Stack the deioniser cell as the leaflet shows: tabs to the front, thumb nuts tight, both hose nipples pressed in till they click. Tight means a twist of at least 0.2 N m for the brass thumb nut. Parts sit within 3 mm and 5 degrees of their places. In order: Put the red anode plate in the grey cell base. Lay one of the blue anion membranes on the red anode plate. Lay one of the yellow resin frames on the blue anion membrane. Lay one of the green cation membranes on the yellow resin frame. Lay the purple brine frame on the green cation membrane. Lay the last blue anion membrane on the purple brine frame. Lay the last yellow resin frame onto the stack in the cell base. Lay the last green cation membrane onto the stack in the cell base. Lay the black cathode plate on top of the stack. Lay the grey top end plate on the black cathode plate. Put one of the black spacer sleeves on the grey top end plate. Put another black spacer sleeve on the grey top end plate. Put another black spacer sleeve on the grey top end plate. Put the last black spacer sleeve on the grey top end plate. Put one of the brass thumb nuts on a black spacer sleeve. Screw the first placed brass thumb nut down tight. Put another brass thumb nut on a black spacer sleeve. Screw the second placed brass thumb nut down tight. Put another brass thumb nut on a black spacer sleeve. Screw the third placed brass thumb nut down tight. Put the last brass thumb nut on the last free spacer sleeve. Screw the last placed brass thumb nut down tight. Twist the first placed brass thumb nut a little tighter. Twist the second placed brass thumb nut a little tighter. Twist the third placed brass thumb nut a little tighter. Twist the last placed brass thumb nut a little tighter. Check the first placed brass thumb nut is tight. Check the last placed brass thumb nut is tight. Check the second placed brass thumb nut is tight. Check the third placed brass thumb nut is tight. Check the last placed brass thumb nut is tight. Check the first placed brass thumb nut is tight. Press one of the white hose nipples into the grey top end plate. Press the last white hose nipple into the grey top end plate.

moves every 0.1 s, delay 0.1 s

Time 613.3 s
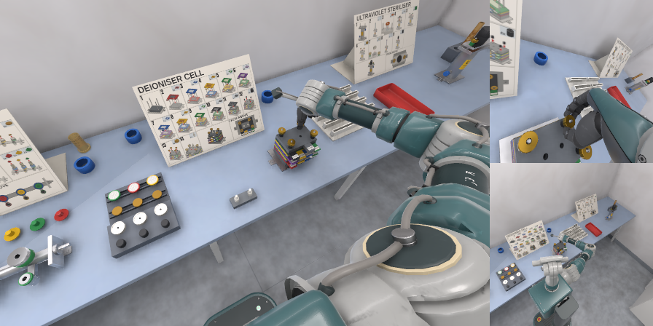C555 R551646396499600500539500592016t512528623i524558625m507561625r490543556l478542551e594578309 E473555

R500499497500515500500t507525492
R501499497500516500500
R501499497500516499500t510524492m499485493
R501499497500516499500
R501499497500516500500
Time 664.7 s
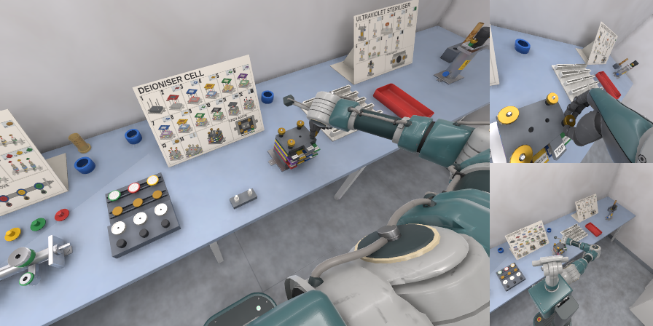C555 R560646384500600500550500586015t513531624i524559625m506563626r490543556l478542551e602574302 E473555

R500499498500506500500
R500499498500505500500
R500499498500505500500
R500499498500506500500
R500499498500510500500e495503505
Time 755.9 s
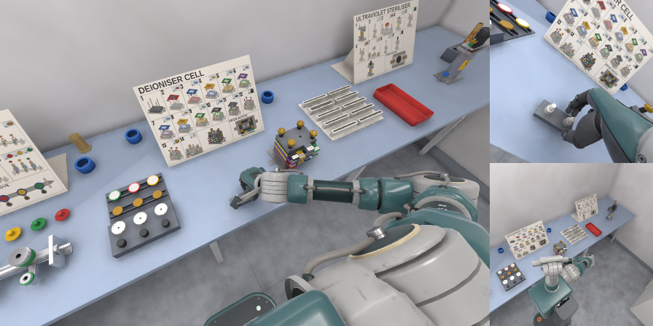C555 R505669338500600500455500589028t515525625i523568626m507569626r490540566l479539560e594598296 E473555

Rt500506500i500493500m500494500
Rt500505500i500493500m500494500
Rt500504500i500493500m500494500
Rt500505500i500493499m500494500
Rt500505500i500492499m500494500
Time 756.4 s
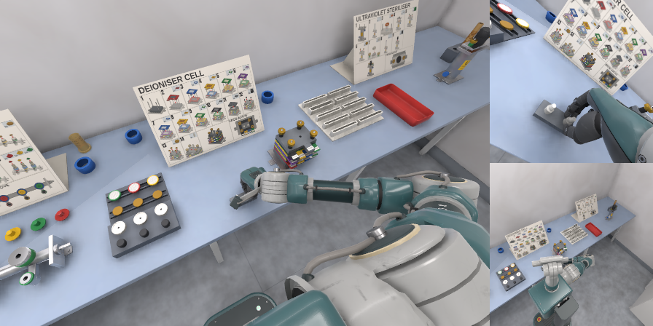C555 R505669338500600500455500589011t515532625i524557626m507559626r490540566l479539560e594598296 E473555

Rt500502499i500497499m500499499
Rt501507497i499496498m500497498r500500499l500500499
Rt502513495i498495497m499495497r500500497l500500497
Rt502517495i498493497m499493497l501500497
Ri498492497r500500497
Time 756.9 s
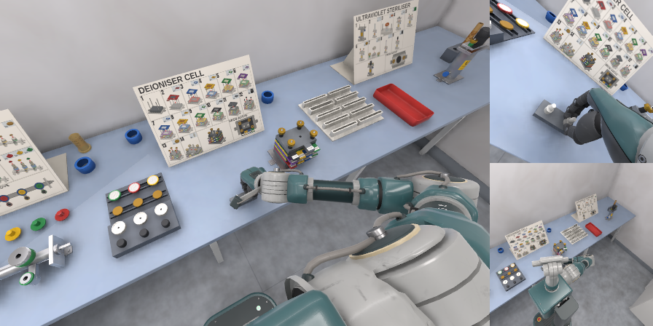C555 R505669338500600500455500589008t515534624i524555625m506558625r490540564l479539557e594598296 E473555

R500495499t502514496r500500497l501501497
R500486499
R500475499r500500497
R500467499r500500497l500500498
R502461503
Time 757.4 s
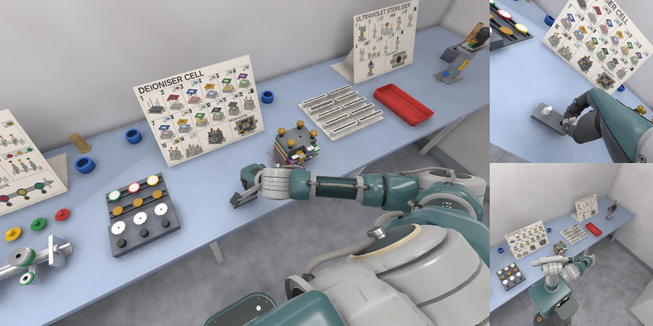C555 R505663338500600500455500589007t515535624i524555625m506558625r490540560l479540554e595596297 E473555

R507457508t501514496r500501497l500500498e511470510
R515456516500501500500
R522458524500502500500
R527463531500502500500t501514495r500501499l500501499
R531466536500502500500
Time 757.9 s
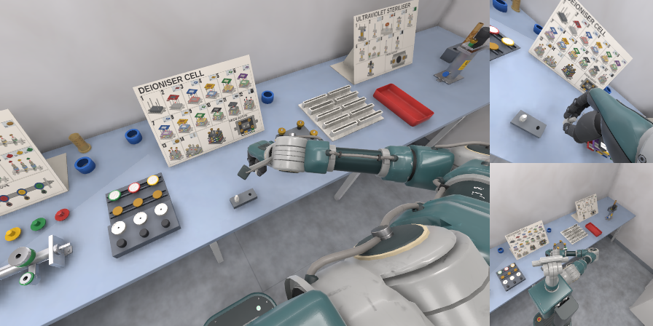C555 R511643346500600500456500590007t515535624i524555625m506558625r490541557l479540552e600581301 E473555

R533470539500502500500
R535475540500503500500r499502499l500501499
R536480541500503500500
R537484542501503500500
R535489540501502500500
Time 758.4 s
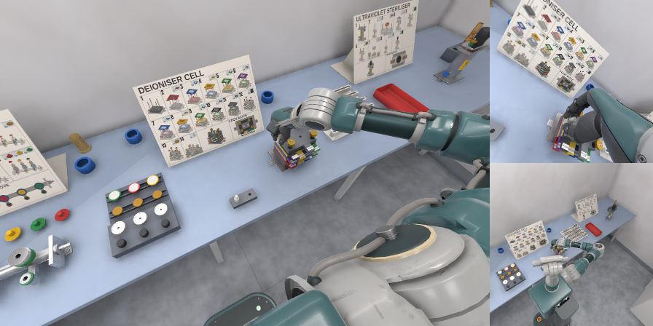C555 R530629369500600500460500592007t515535624i524555625m506558625r490543556l478542551e607563299 E473555

R532494536501502500500
R525500528501502500500
R517507519
R509512509
R504513503
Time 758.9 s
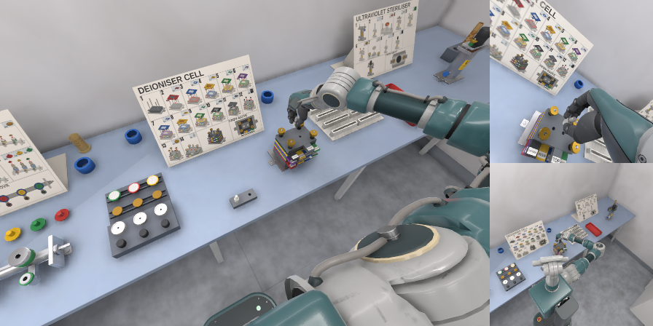C555 R542631382500600500462500593007t515535624i524555625m506558625r490543556l478542550e606564299 E473555

R501511499
R499509498
R499507498
R499506499
R500504499
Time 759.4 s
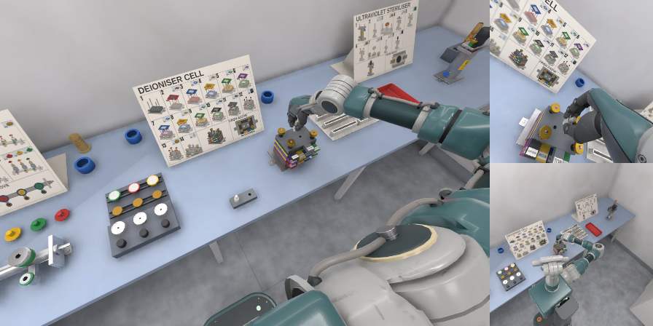C555 R542636382500600501462499593007t515535624i524555625m506558625r490543556l478542550e606566300 E473555

R499502498
hold
R499500498
hold
hold
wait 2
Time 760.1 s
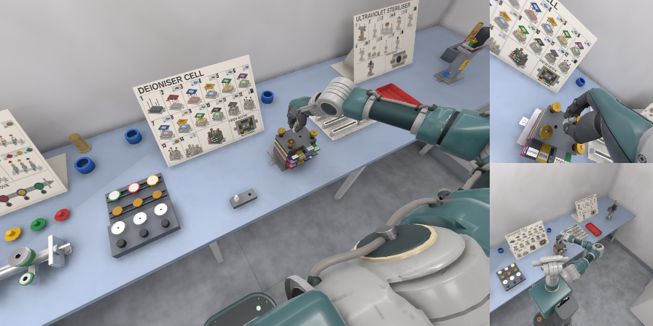C555 R542636382500600501462499593007t515535624i524555625m506558625r490543556l478542550e605566300 E473555

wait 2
R499500498
R499502497
R499504497
R500505497
R500505498
R500505498
R499505498
